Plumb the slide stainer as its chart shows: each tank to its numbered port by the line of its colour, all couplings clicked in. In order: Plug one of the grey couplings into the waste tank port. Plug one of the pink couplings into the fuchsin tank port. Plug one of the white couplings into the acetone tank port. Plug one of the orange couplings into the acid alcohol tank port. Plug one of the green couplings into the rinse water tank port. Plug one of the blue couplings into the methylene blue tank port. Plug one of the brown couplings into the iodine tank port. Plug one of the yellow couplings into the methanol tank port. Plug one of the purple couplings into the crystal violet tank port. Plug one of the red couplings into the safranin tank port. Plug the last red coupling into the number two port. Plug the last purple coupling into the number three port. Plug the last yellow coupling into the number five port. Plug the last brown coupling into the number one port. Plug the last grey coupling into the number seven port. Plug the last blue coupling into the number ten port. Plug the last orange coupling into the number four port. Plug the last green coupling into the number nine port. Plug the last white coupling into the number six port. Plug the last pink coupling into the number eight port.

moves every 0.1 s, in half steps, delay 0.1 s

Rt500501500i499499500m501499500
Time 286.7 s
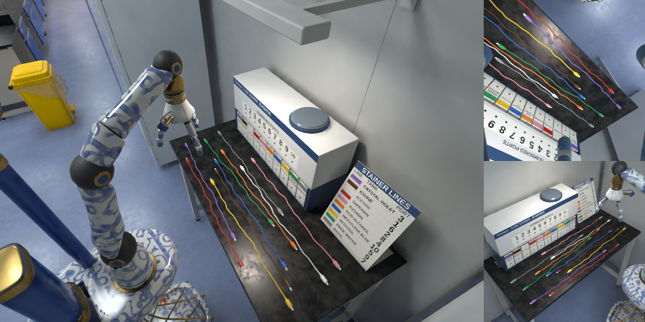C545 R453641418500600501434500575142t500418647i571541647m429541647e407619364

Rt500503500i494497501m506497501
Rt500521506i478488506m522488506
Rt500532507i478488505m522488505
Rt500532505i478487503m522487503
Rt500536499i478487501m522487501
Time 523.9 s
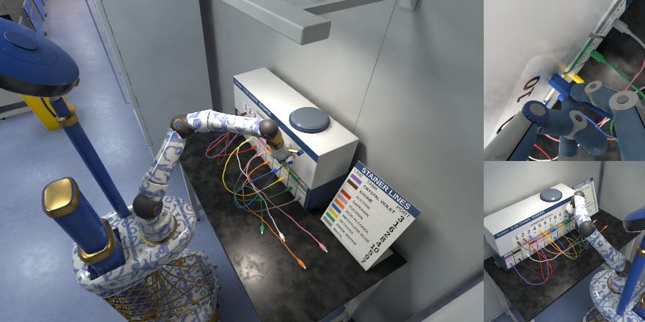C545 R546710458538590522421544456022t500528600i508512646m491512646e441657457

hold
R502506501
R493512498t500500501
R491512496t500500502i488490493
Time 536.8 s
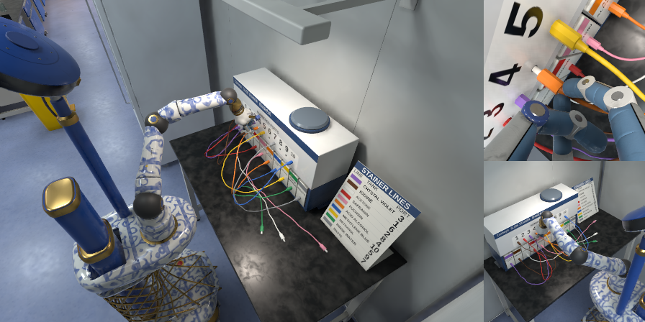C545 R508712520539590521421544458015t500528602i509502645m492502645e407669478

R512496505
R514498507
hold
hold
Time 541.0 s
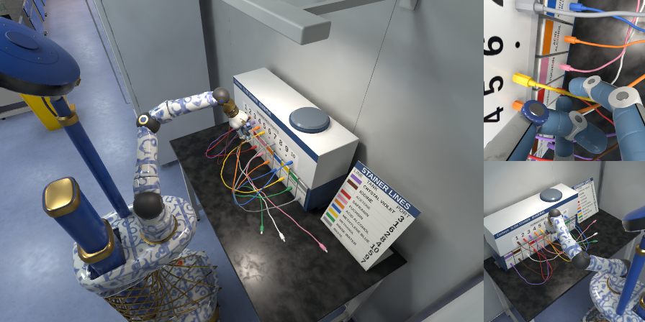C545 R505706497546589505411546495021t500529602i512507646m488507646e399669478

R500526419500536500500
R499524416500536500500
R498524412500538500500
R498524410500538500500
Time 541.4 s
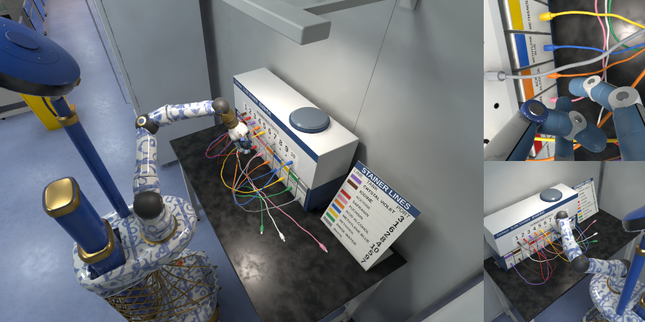C545 R504711479546589494414546520021t500528603i512507646m488507646e396672480

R499524407500538498500t500500499
R498524403500538498500
R498522402500536500500
R498522402500536500500
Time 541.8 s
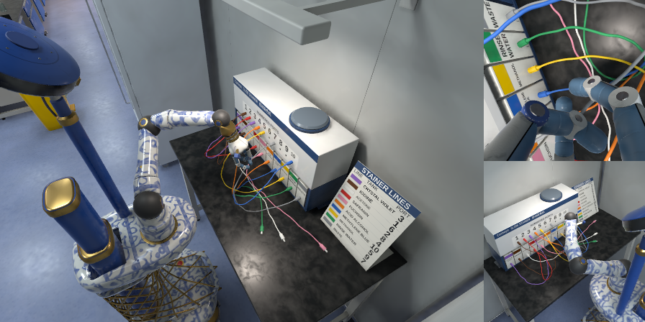C545 R504716458543588482423547544021t500529602i512507646m488507646e397675482

R500524403498538499500t500500501e534524512
R501524405498538499500e540526512
R502524411500536498500e546522509
R504524418500536498500
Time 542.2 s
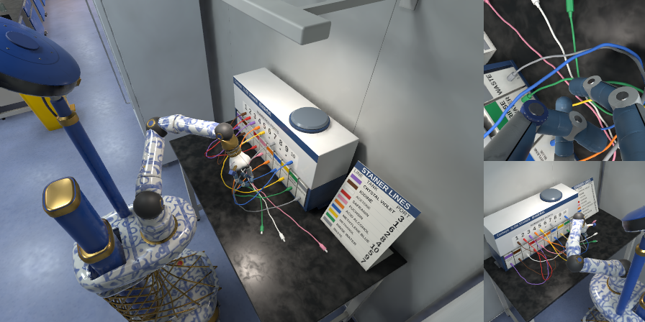C545 R504721436538588471439547564021t500529602i512507646m488507646e404679484

R508526428498536500500
R512528435498536500500
R515530447498536500500t500500499
R519530460496536501500
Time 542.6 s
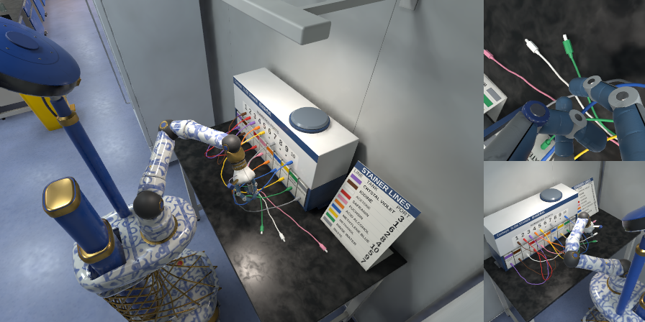C545 R506728421528588461459548578021t500528603i512507646m488507646e416683485

R525532475496536501500
R530536488499536502500
R532540496499536504500
R533546500499534504500t500500501
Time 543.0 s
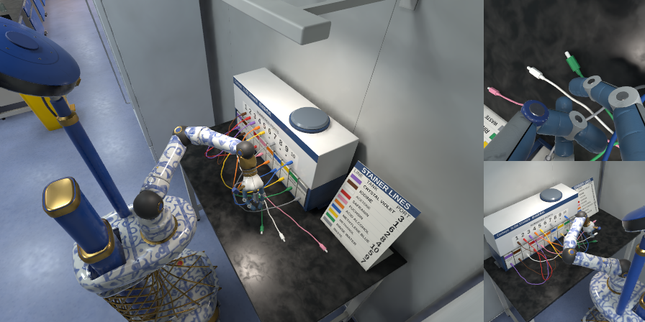C545 R511735416514587453481549585021t500529602i512507646m488507646e430692485

R529554499499532502500
R524560496499530502500
R516558492500524502500
R512554489500516502500t500500499
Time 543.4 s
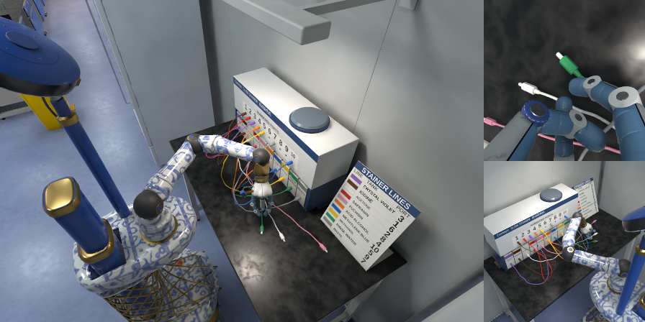C545 R517748415500586450501550586021t500528603i512507646m488507646e442702482

R506544490500512500500
R502532493
R499516496502502500500
hold
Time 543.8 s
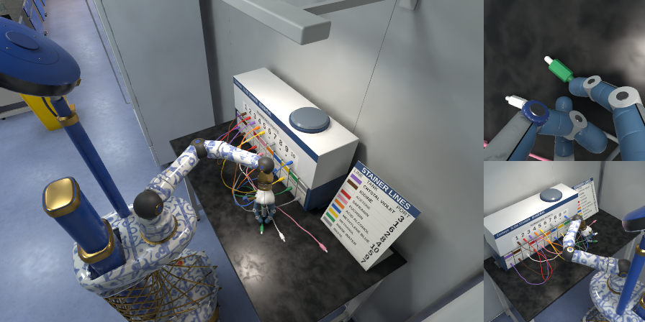C545 R518757413495587450508550586021t500529602i512507646m488507646e447707480

R500500500t500500501
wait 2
R495502497500504500500e502508500
R492508494500506500500e502514500
R492514494500504500500t500500499
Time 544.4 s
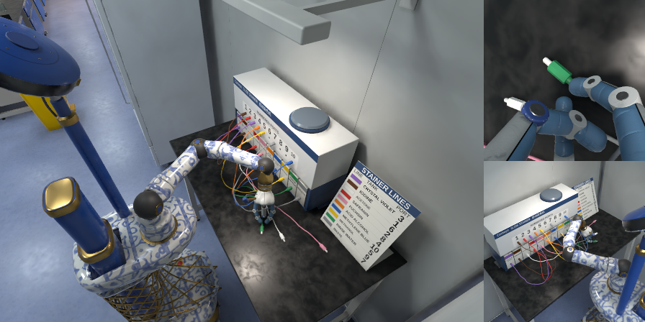C545 R517757413495587450509550586021t500528603i512507646m488507646e447708480

R493516496500504500500
R497516497
R500514498
hold
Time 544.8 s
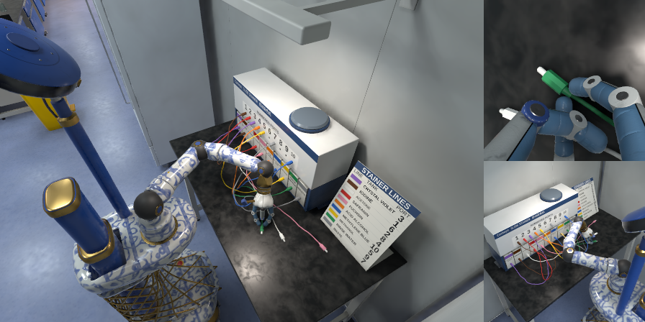C545 R516760412493587450511550586021t500529602i512507646m488507646e447710480

Rt500500501i500502502
Ri501503503m500504502
Ri502505503m500505502
Ri491498497m510498498
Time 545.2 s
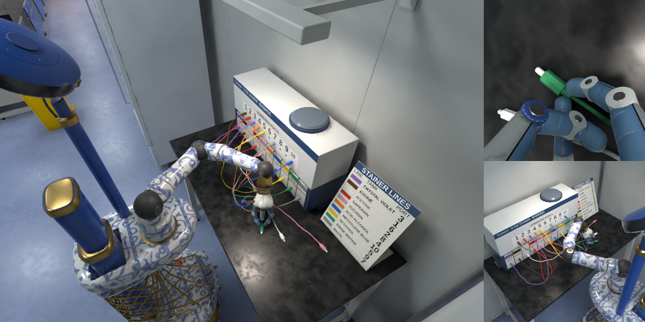C545 R516761412494587450511550586019t500529603i510505646m488505646e447710480

Rt500500498i482492488m519492488
Ri484492489m517493489
R500502498i485495491m515496491
Ri486499493m514499493
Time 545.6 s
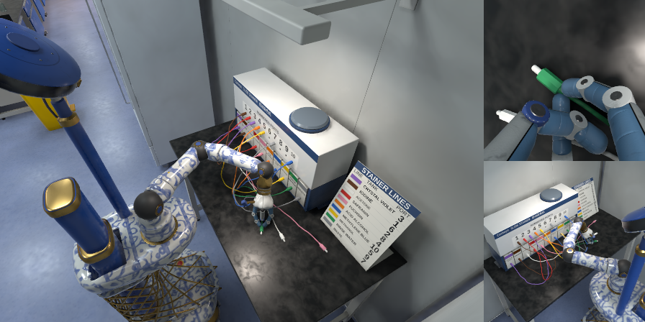C545 R516761412493587451511550586014t500529601i509500644m492501644e447710480

Rt500500501m513500493
hold
Rt500500501
Rt500500501
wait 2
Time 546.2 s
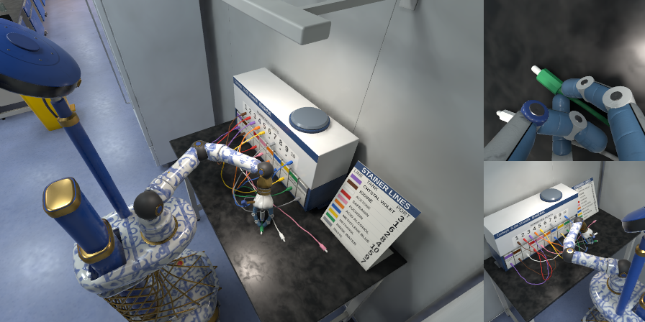C545 R516761412493587450511550586014t500529602i508501644m491501644e447710480

hold
R498484500500494500500
R499466502500486500500
R495456505500480500500
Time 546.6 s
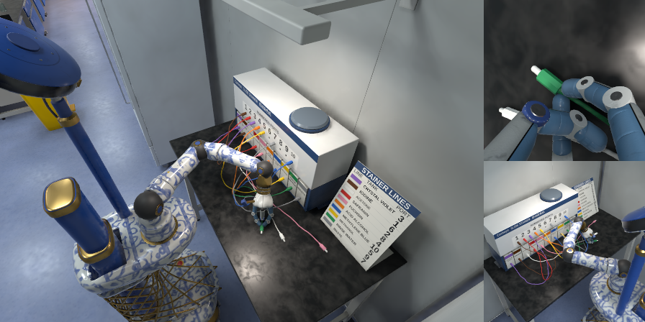C545 R516759412495587450508550586014t500529602i508501644m491501644e447710480

R494450508500476502500
R490446511500470502500
R490444511500466502500
R489444513499464502500
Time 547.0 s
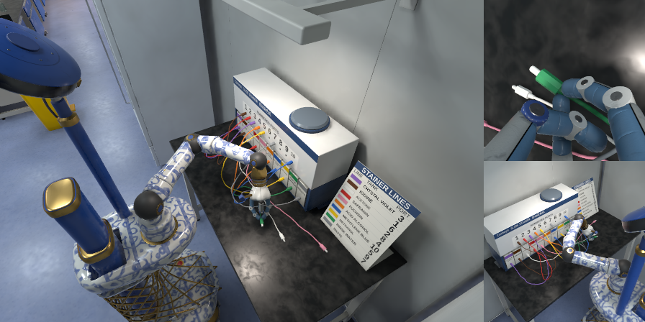C545 R514748414505587451490549587014t500529602i508501644m491501644e441702482

R487446514499464502500
R487450516499464502500e461464508
R489450515499464502500e462466505
R492452517499464502500
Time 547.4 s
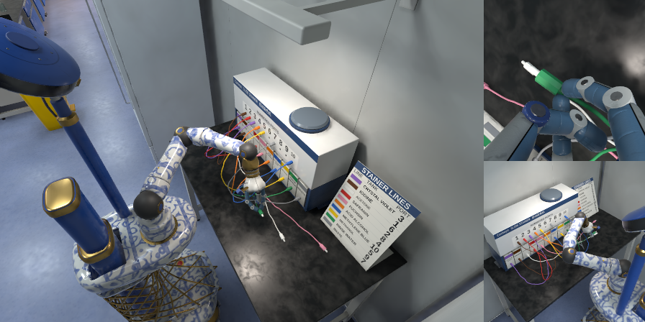C545 R512736417517587454465549580014t500529603i508501644m491501644e431693484

R492454518499466504500
R495456520499466502500
R497458521500464502500
R498460523500464502500
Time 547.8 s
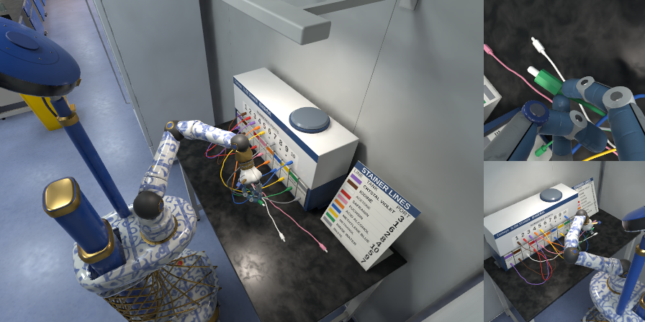C545 R511726422527587459444549567014t500529602i508501644m491501644e423684484

R502462524499464502500
R507466529499464502500
R510470532500464500500
R513474534502464500500
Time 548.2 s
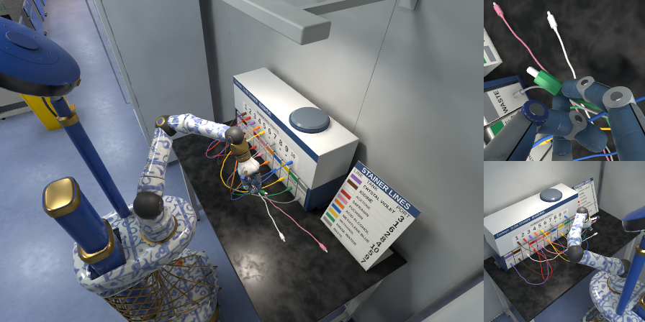C545 R512718428536588468427548549014t500529603i508501644m491501644e416674481

R513476536502464501500
R515478535502464501500
R515480535502464500500
R514480538502464500500
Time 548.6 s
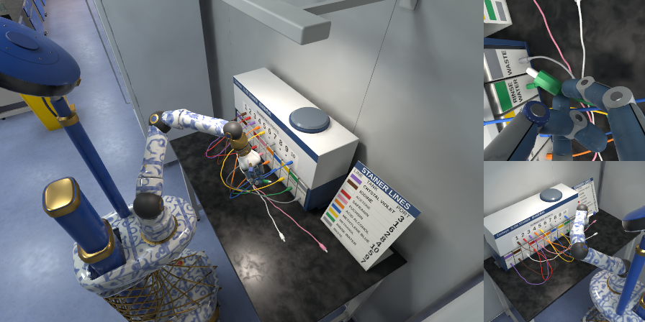C545 R516713436542588480416546527014t500529602i508501644m491501644e413666476

R514482538502464500500
R514484538502464500500
R514484538504464501500
R514486538504464501500
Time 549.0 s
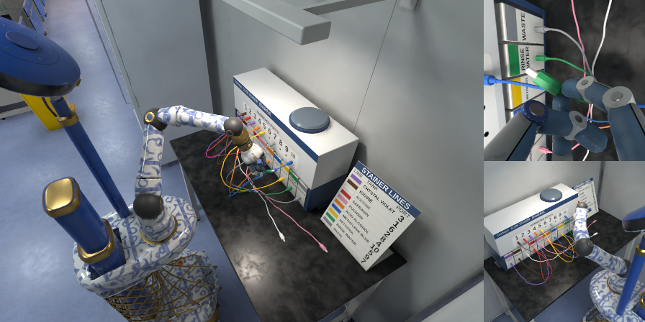C545 R519709445546589494411546503014t500529602i508501644m491501644e411659471

R515488535504464501500
R518492539502464501500
R522496540502464501500
R526500539502466500500
